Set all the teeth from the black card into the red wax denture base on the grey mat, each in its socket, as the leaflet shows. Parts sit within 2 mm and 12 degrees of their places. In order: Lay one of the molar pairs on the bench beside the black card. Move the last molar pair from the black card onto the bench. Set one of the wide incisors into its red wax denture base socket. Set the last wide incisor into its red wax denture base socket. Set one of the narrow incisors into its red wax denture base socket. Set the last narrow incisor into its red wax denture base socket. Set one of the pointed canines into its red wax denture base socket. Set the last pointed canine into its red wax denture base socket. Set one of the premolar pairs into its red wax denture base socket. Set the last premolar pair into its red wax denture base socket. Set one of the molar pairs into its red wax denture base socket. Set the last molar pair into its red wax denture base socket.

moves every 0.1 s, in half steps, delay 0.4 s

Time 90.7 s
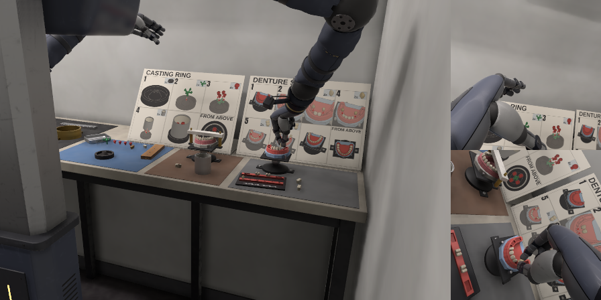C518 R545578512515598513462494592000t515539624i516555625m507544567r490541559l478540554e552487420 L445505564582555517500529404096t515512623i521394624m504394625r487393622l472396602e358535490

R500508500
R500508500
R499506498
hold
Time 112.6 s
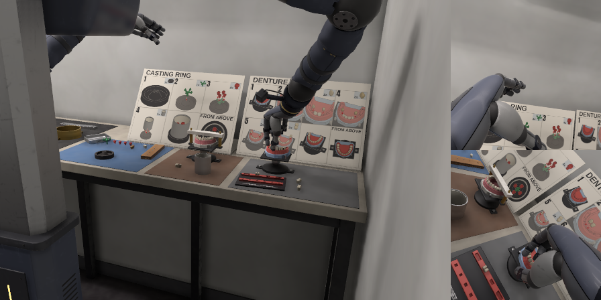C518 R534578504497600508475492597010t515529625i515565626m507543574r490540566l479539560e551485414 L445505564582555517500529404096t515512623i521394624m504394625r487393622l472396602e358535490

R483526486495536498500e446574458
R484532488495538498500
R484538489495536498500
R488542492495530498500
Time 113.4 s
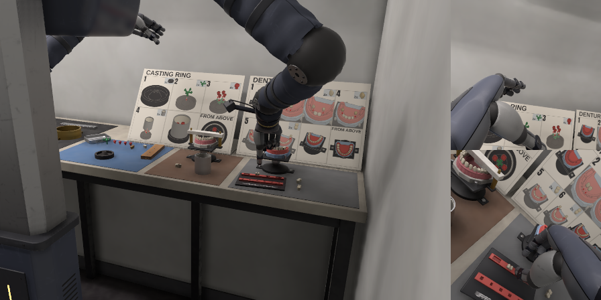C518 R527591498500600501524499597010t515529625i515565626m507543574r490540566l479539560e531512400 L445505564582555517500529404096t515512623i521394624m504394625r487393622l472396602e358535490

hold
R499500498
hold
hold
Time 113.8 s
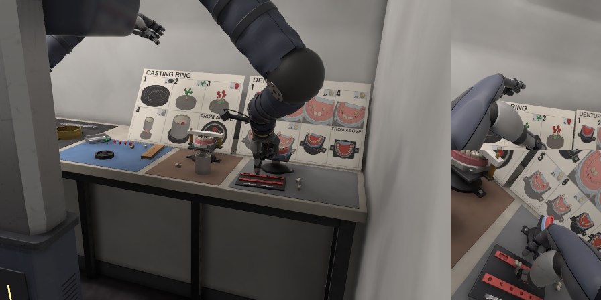C518 R527594498500600500527500596010t515529625i515565626m507543574r490540566l479539560e527517400 L445505564582555517500529404096t515512623i521394624m504394625r487393622l472396602e358535490

R499506498500502500500
R498516496
R498518496
R500512500
R500506500
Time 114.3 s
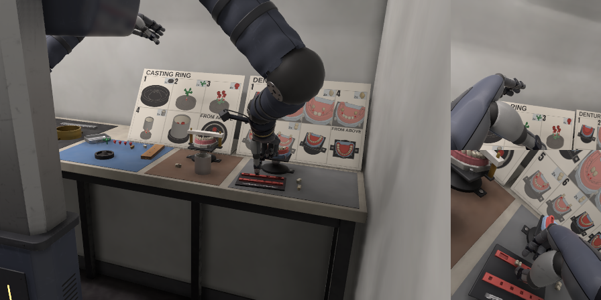C518 R527594498500600501527499596010t515529625i515565626m507543574r490540566l479539560e526517400 L445505564582555517500529404096t515512623i521394624m504394625r487393622l472396602e358535490

hold
hold
hold
Rt500506500i501493500
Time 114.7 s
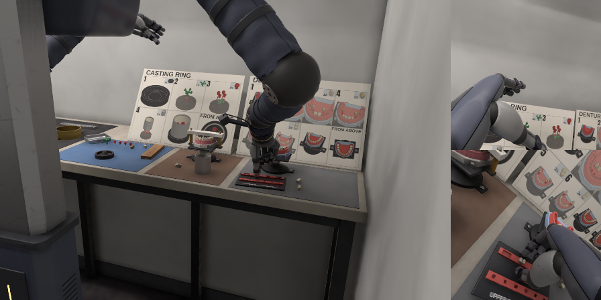C518 R527597498500600500528499596010t515529625i515565626m507543574r490540566l479539560e525518400 L445505564582555517500529404096t515512623i521394624m504394625r487393622l472396602e358535490

hold
Rt500506500i501492500
Rt500506499i500492499
Rt500505500i500498499
Rt500505500
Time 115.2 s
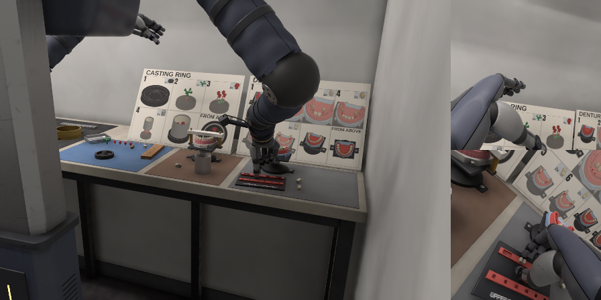C518 R527598498500600500528499596004t515533625i516561626m507543574r490540566l479539560e525518400 L445505564582555517500529404096t515512623i521394624m504394625r487393622l472396602e358535490

Rt500502499i501493498
Rt501506497i502488497m500500497r500500498l500500498
Rr500500497
R500502500t501506498m500500497l500500497
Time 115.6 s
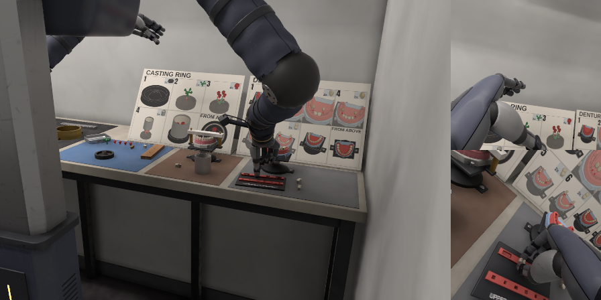C518 R526597498500600500528499596000t515538625i516559626m507543574r490540566l479539560e525518400 L445505564582555517500529404096t515512623i521394624m504394625r487393622l472396602e358535490

Ri501491497m500500497r500500497
Rm500500497r500500497l501500498
R499498498m500500497l501501498
R499494498m500500497r500500497l501501498
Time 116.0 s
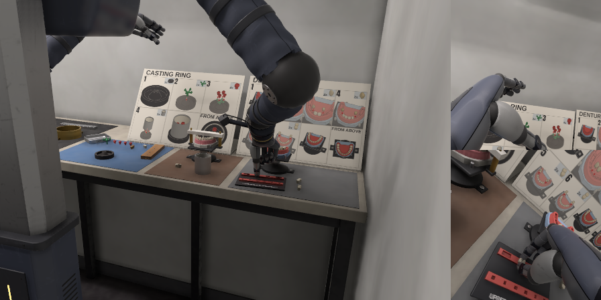C518 R527597498500600501528499596000t515537624i516555626m507544571r490540563l479539557e525518400 L445505564582555517500529404096t515512623i521394624m504394625r487393622l472396602e358535490

R500490500
R501482502500502500500t501507498i501492498m500500497r500501498l500500498
R501466502500508500500
R502458504500516500500
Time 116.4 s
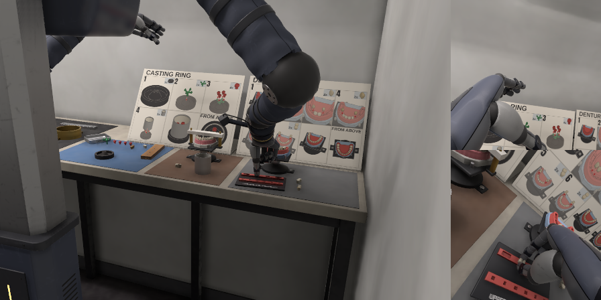C518 R526597498500600500528500596000t515537624i516555626m507544568r490540560l479540555e525518400 L445505564582555517500529404096t515512623i521394624m504394625r487393622l472396602e358535490

R501458508500526500500m500501499r499501499l500501499
R502464510500534500500
R505470511500536500500
R508472512499536498500
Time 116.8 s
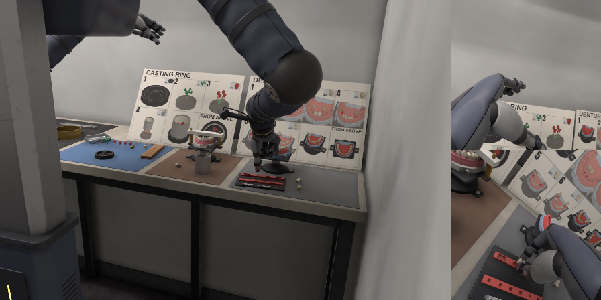C518 R527591498500600500534500594000t515537624i516555626m507544565r491541559l479540553e525517398 L445505564582555517500529404096t515512623i521394624m504394625r487393622l472396602e358535490

R508474512499536498500
R506478515500534500500
R507480516500534500500
R507482516500536500500
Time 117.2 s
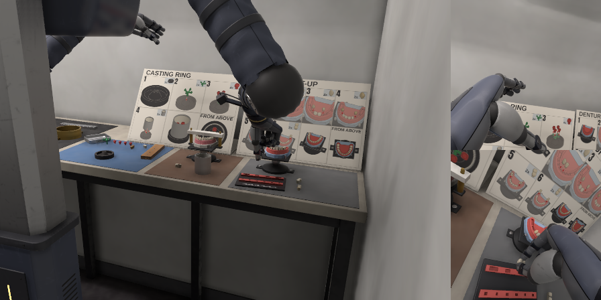C518 R528583500500600500558500582000t515537624i516555626m507545564r490542558l478541552e516524400 L445505564582555517500529404096t515512623i521394624m504394625r487393622l472396602e358535490

R508484518500536500500e473524543
R509486520497536499500
R512488521497534499500
R512492521500534500500
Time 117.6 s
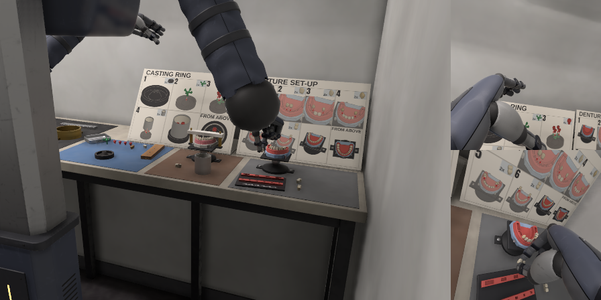C518 R530578504500600501580500560000t515537624i516555626m507545564r490542558l478541552e508531406 L445505564582555517500529404096t515512623i521394624m504394625r487393622l472396602e358535490

R512492523500536500500
R513494525499536498500
R515498528499534498500
R516504530500532500500
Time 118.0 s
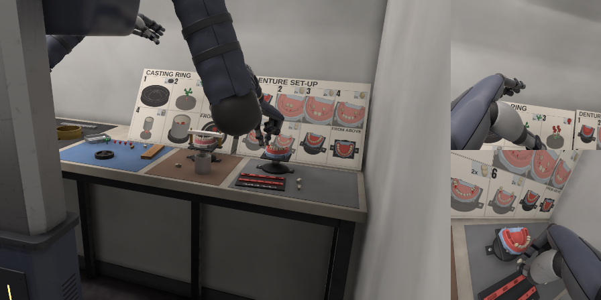C518 R532576508500600500592500540000t515537624i516555626m507545564r490542558l478541552e502536417 L445505564582555517500529404096t515512623i521394624m504394625r487393622l472396602e358535490

R515512528500526500500
R512514523499516498500
R508510512499508498500
R502504505
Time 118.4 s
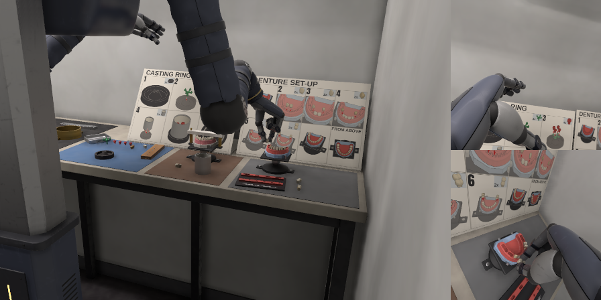C518 R535576514500600500599500514000t515537624i516555626m507545564r490542558l478541552e497538431 L445505564582555517501529404096t515512623i521394624m504394625r487393622l472396602e358535490

hold
R500500500
hold
hold
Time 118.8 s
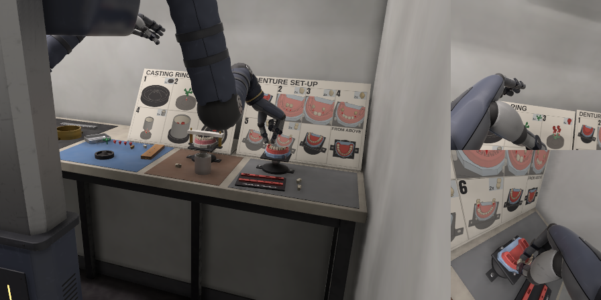C518 R537578517500600499600500506000t515537624i516555626m507545564r490542558l478541552e496538437 L445505564582555517500529404096t515512623i521394624m504394625r487393622l472396602e358535490

R499502498503502492500
R497502497504502485500
R495504498504500481500
R495504498503500481500
R497506499501502488500
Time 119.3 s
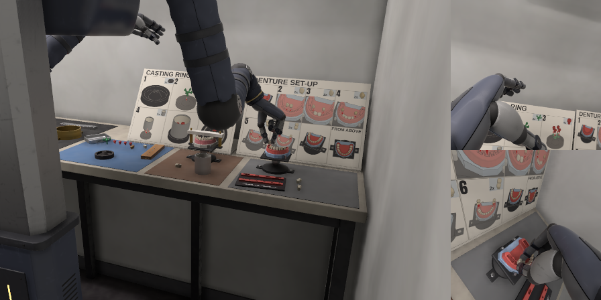C518 R537578518501600500600499506000t515537624i516555626m507545564r490542558l478541552e496538436 L445505564582555517500529404096t515512623i521394624m504394625r487393622l472396602e358535490

R498510501
R500510500
R500508500
R500506500
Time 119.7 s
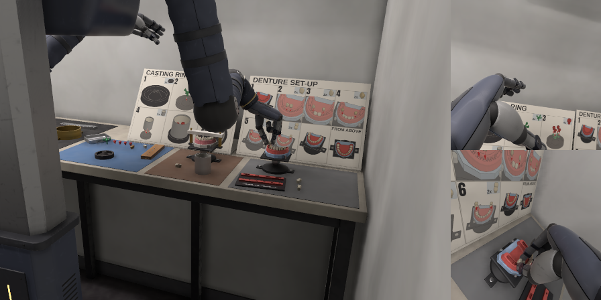C518 R537579517515599503599485505000t515537624i516555626m507545564r490542558l478541552e494539434 L445505564582555517500529404096t515512623i521394624m504394625r487393622l472396602e358535490

R500506500
hold
hold
hold
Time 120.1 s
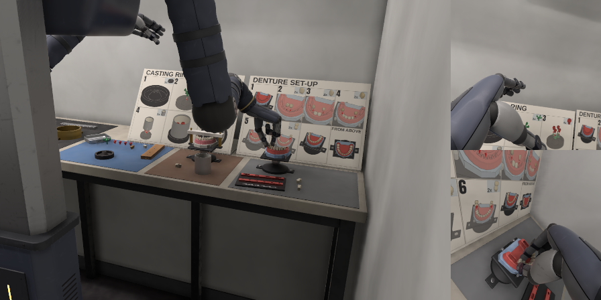C518 R537581517515599503599485504000t515537624i516555626m507545564r490542558l478541552e494539434 L445505564582555517500529404096t515512623i521394624m504394625r487393622l472396602e358535490

Rt501504499i501496499
Rt501500500i500499500
Rt500498500i500501500
Rt500497500i500502500
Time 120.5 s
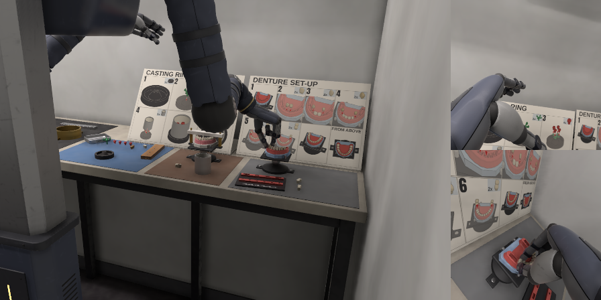C518 R537582517515599503599485504000t515537624i516555626m507545564r490542558l478541552e494539434 L445505564582555517500529404096t515512623i521394624m504394625r487393622l472396602e358535490

Rt500496500i500504499
Rt500492500i499511499m500500502r500500502l500500502
Rt500492500i499509499m500499505r500499504l500500503
Rt500496500i499506500m500500504l500500503
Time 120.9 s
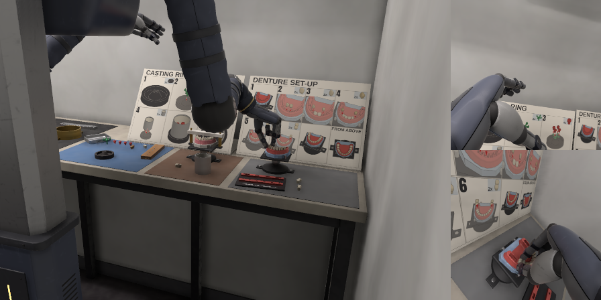C518 R537582517515599503599485504000t515535624i516556627m507545564r490542558l478541552e494539434 L445505564582555517500529404096t515512623i521394624m504394625r487393622l472396602e358535490

Rt500501500i499501500m499499507r500500504l501498505
Rt500502500i500499500r500501503l501498503
Rr500500502l501499503
Rm500500502r500500502
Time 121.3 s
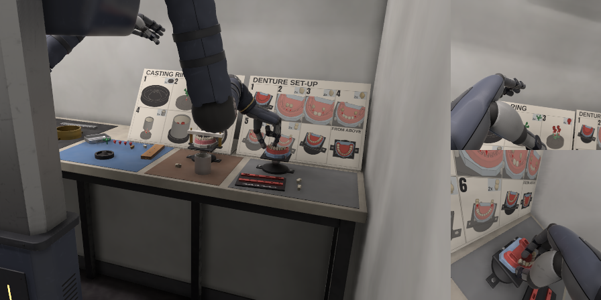C518 R537582517515599503599485504012t515527624i515566625m507544568r490541561l478541555e493539434 L445505564582555517500529404096t515512623i521394624m504394625r487393622l472396602e358535490

R500492500l500500501e508498499
R499482498
R507474490500502500500r500499501
R518472477501506502500
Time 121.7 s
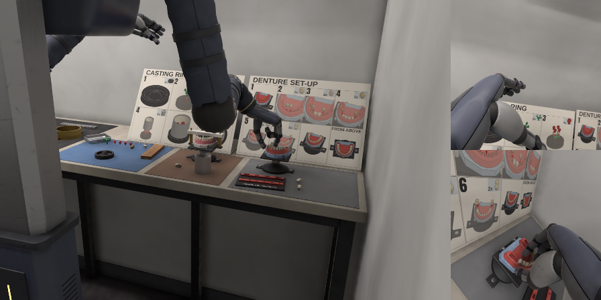C518 R537582517515599503599485504010t515529624i515565625m506543573r490541564l479539559e493539434 L445505564582555517500529404096t515512623i521394624m504394625r487393622l472396602e358535490

R529480463500516504500
R537492451498526505500
R537502451501532506500
R535510456501536506500
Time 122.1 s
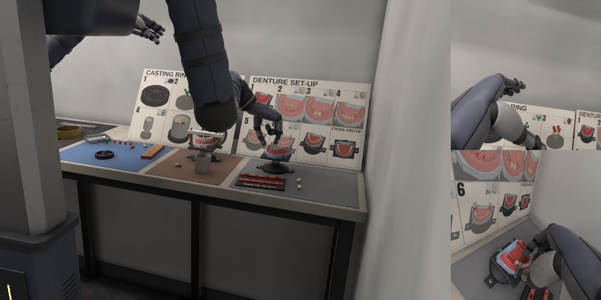C518 R538577516515599503599485503010t515529624i515565625m506543574r490540566l478539559e495539433 L445505564582555517500529404096t515512623i521394624m504394625r487393622l472396602e358535490

R530514460499536507500
R529518463501536506500
R528524465501536506500e503498512
R527530466501534506500
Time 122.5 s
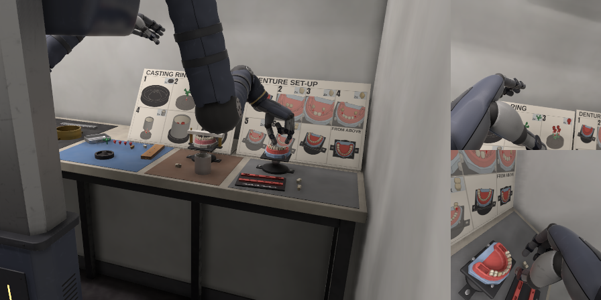C518 R545576505511599500598490482010t515529624i515565625m506543574r490540566l478539559e495539432 L445505564582555517500529404096t515512623i521394624m504394625r487393622l472396602e358535490

R525538467501534506500
R522548471502536505500
R517550479502530504500
R510548487502520504500
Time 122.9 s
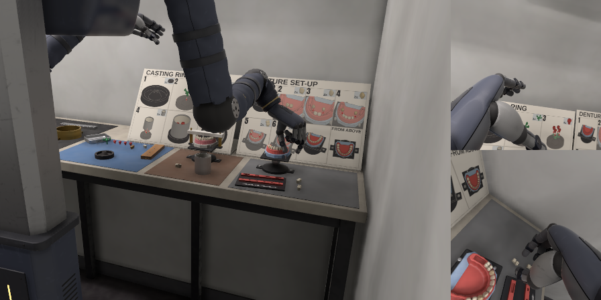C518 R552581497505600499590495456010t515529624i515565625m506543574r490540566l478539559e495539435 L445505564582555517500529404096t515512623i521394624m504394625r487393622l472396602e358535490

R504536494501510502500
R501520497500504500500
R502508499
R500502500
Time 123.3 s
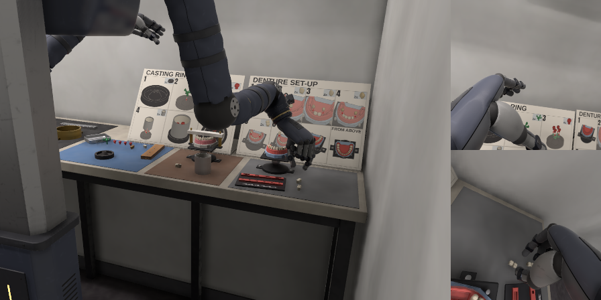C518 R556592492501600499577499436010t515529624i515565625m506543574r490540566l478539559e494538439 L445505564582555517500529404096t515512623i521394624m504394625r487393622l472396602e358535490

hold
hold
hold
R498508501e507500497
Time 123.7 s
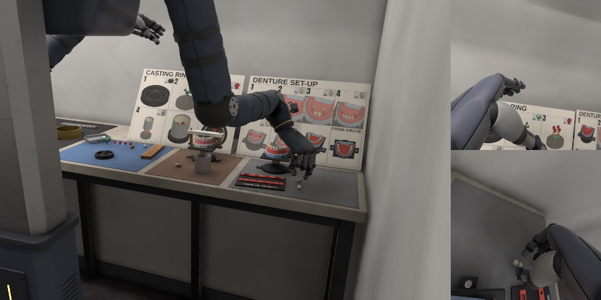C518 R556596491500600499575500434010t515529624i515565625m506543574r490540566l478539559e494538440 L445505564582555517500529404096t515512623i521394624m504394625r487393622l472396602e358535490

R498516501500502500500e512498497
R500516500e513496499
R501512502e512496497
hold
hold
